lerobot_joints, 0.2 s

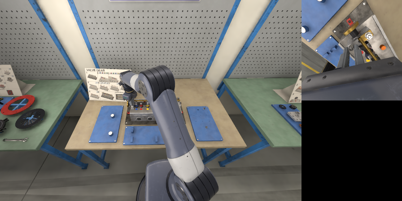R joints -31 51 62 1 67 142, 538 293 177, -1 0 -100, 93 -37 -1, 15. Torso joints 588. Base. Head 0 48. Camera 21 155 778, 67 0 -74, 0 -100 0
{"j1.pos": -31.3, "j2.pos": 51.1, "j3.pos": 62.1, "j4.pos": 0.6, "j5.pos": 67.4, "j6.pos": 142.5, "grip.pos": 14, "t1.pos": 588.3, "forward.pos": 0.0, "left.pos": 0.0, "turn_left.pos": 0.0, "pan.pos": 0.1, "tilt.pos": 48.0}

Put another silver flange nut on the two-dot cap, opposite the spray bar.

{"j1.pos": -29.6, "j2.pos": 47.8, "j3.pos": 64.9, "j4.pos": 1.0, "j5.pos": 67.7, "j6.pos": 137.7, "grip.pos": 25, "t1.pos": 588.4, "forward.pos": 0.0, "left.pos": 0.1, "turn_left.pos": 0.0, "pan.pos": 0.0, "tilt.pos": 47.9}
